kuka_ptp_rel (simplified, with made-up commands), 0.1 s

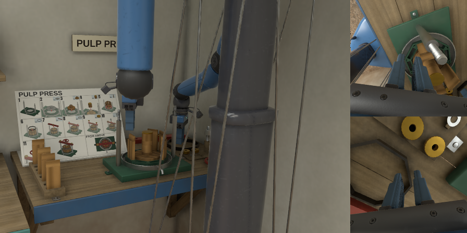R joints 1 19 49 0 -68 -44, 509 -226 788, -1 0 -100, -68 74 0, 22. L joints -24 -10 109 0 -99 -98, 349 96 928, 0 -1 -100, 85 -53 1, 18. Torso joints 835. Base. Camera -803 650 1270, 82 -53 -23, -53 -85 5

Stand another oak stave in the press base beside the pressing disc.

R: PTP_REL {A1 -0.05, A2 0.08, A3 -0.15, A4 -0.01, A5 0.07, A6 0.06}
L: PTP_REL {A1 4.80, A2 -2.23, A3 1.40, A4 -0.10, A5 0.94, A6 -2.24}
